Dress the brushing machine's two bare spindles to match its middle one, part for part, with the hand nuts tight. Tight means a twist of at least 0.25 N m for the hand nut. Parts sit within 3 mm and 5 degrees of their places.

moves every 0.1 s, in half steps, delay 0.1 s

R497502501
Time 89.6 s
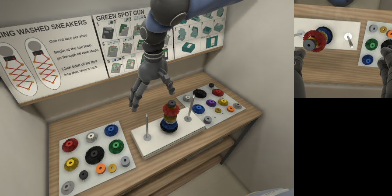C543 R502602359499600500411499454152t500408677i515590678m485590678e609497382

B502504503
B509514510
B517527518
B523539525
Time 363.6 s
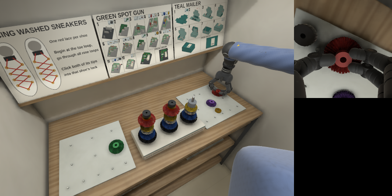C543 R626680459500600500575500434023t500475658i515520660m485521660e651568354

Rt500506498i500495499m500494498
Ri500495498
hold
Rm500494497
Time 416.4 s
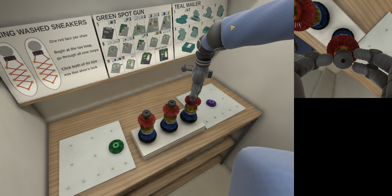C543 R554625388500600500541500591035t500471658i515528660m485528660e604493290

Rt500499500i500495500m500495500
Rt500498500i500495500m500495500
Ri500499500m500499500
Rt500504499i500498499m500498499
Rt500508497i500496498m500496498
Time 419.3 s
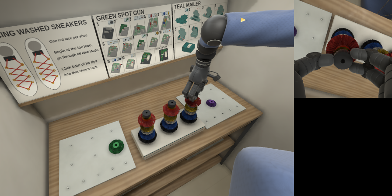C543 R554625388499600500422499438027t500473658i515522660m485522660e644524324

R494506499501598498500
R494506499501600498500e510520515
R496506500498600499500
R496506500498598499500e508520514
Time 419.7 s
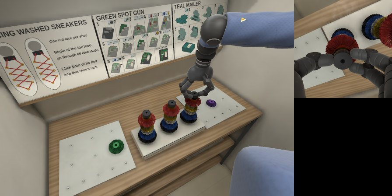C543 R554625388499600500400499507028t500472658i515522660m485522660e646528327

R496506500499596497500e498496496
R496506500499592497500e494486490
R494506499501590498500
R496506500501592498500e507516511
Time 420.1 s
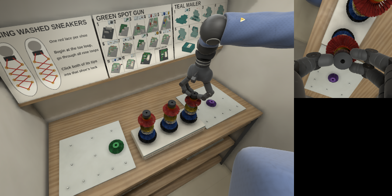C543 R554625388499600500429500570028t500472658i515522660m485523660e646529328

R496506500498586499500
R494506499498554499500
hold
hold
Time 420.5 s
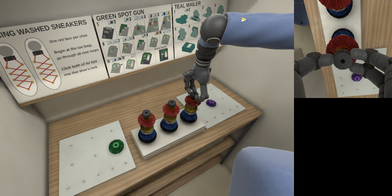C543 R554625388499600500471499596028t500473658i515522660m485523660e647532330

Rt500509497m500492496
R496504500t500505499i500497499m500496499e496488491
R496502500498498499500t500499500i500500501m500500501e491478483
R494502499498488499500t500498500i500502500m500502500e490476481
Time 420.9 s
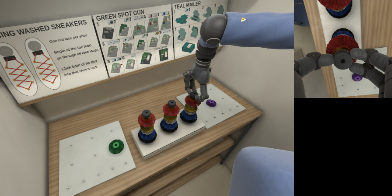C543 R554625388499600500471500596028t500472658i515523660m485523660e647531329

R496504500500472500500t500497500i500503500m500503500e498490492
R496502500500444500500t500496500i500504500m500504500
R498502499500416500500t500496501i500506500m500506500
R498500499500404500500e495482484
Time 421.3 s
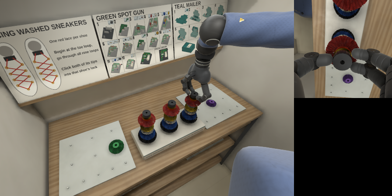C543 R554625388500600500443500582035t500468659i515526660m485526661e645528327

R498500499500402500500t500499500
R498500499500402500500t500502499e493480480
R497502501499402502500m500500499
R497500501499402502500e492478477
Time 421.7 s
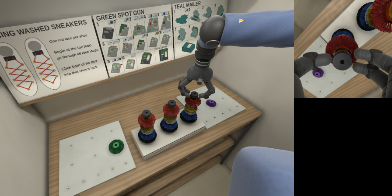C543 R554625388500600500403500522040t500467658i515530660m485530661e643524324

R499500502500402500500
R498498499502402501500
R498500499502402501500e492478477
R498502499500402500500
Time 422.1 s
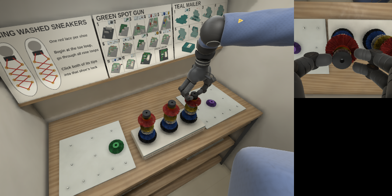C543 R554625388499600500413499451039t500468658i515530660m485530660e641520320

R496500500500402500500e485476478
R497502501500402500500
R500500500500402500500e487476474
R498500499499402502500
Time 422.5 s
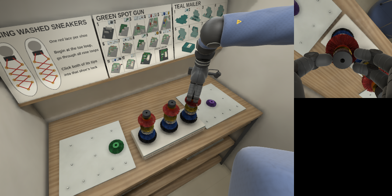C543 R554625388500600500469500405039t500468658i515530660m485530660e636514316

R497498501501402503500e487478474
R497500501502402501500
R498500499502404501500
R498502499500402500500e480478475
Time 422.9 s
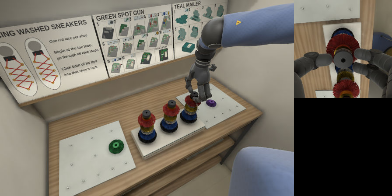C543 R554625388500600500542500409039t500468658i515530660m485530660e632509311

R499500502500400500500
R497500501500398500500e475474472
R500500500500398500500
R498500499500398500500
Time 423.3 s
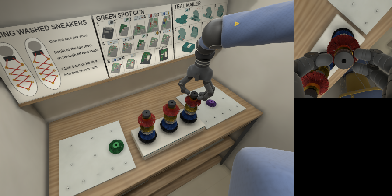C543 R554625388500600500593500463039t500469658i515530660m485530660e626504306

R498500499501398503500e475480472
R497500501501398503500
R498500499500398500500
R500502500500398500500
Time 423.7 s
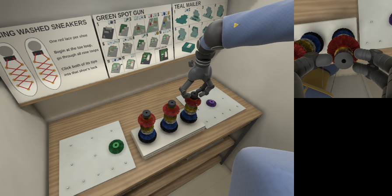C543 R554625388500600500592500538039t500469658i515530660m485530660e619499300

R499500502500396500500e466480474
R499500502500406500500
R497500501500444500500
hold
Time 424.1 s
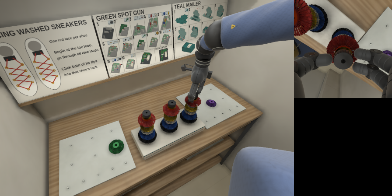C543 R554625388500600500545500589039t500469658i515530660m485530660e611495295

hold
hold
Rt500505500i500495500m500496500
R498504499e519506504
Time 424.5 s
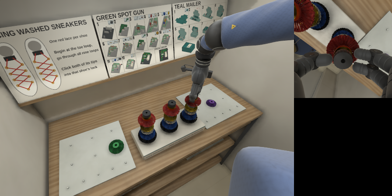C543 R554625388500600500543500590039t500469658i515530660m485530660e611495294

Ri500495500m500496500e520506505
Rt500498500i500495500m500496500
R496500502500500500500i500499500m500496500
R497502501i500501500m500496500
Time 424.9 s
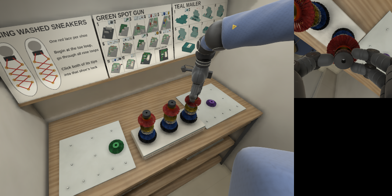C543 R554625388500600500543500590032t500471658i515525660m485525660e613496295

Rt500502499i500498499m500499499
R497502501500502500500t500506498i500496498m500498498
R497502501500510500500t500508497i500493497m500495498e523508508
R497502501500524500500t500506498i500495498m500496499e546520524
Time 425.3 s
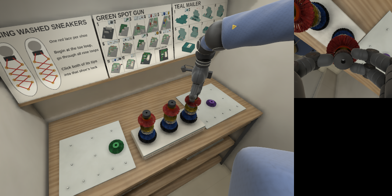C543 R554625388500600500544500590030t500472658i515524660m485524659e613496296

R496502500500554500500t500506498i500495498m500495499e584546554
R496502500500584500500e598564571
R497502501498596499500t500506497i500493497m500494497
R498502499498600499500t500508497i500492497m500493497
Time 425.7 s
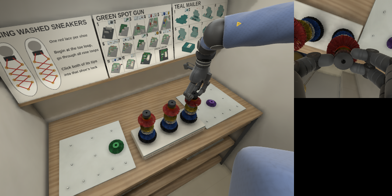C543 R554625388499600501580500560029t500473658i515524660m485524660e628505306

R497502498498600499500i500493497
R497502498498600499500
R497504498498600499500
R497504498500600500500e523524520
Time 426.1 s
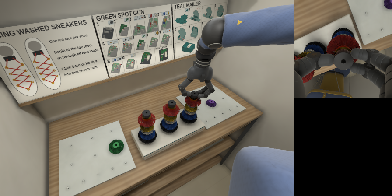C543 R554625388500600500599500489029t500473658i515524660m485524659e635511313

R497502498500600500500
R497504498498600499500
R497504498498596499500
R495502497501590498500e509510508
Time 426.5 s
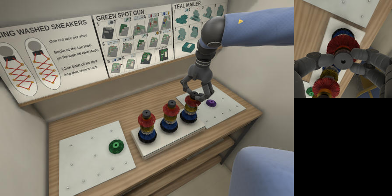C543 R554625388499600500565500424028t500473658i515524660m485524659e639517318

R495504497501590498500e506504501
R495504497500594500500
R495502497500596500500e519522515
R495504497500598500500
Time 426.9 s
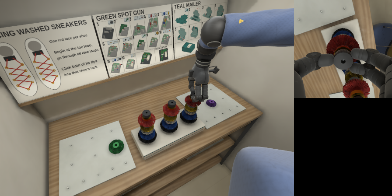C543 R554625388499600500502500400028t500473658i515523659m485524659e641520320

R495504497500600500500e514520515
R495504497498600499500
R494504499499600497500
R494504499501598498500e512520516
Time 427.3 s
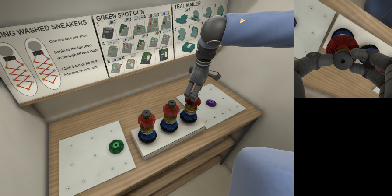C543 R554625388499600500433499426028t500472658i515523659m485523659e644524324

R494504499500596500500
R494504499500596500500e511520513
R494504499498596499500
R494504499499594497500
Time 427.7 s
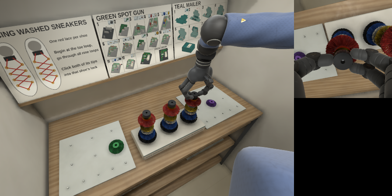C543 R554625388499600500401499489029t500472658i515522659m485523659e646529327

R495504502501590498500e504504505
R496502500501590498500e496484486
R495500497500592500500e500492491
R496500500500594500500t500509496i500497499m500495498
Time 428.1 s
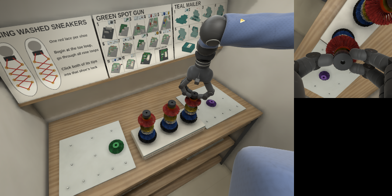C543 R554626388500600500415500553028t500472658i515520659m485524659e646529328

R498502503500594500500e512516511
R498500503500592500500e504504500
R496500500500572500500e496484486
R497500501500538500500
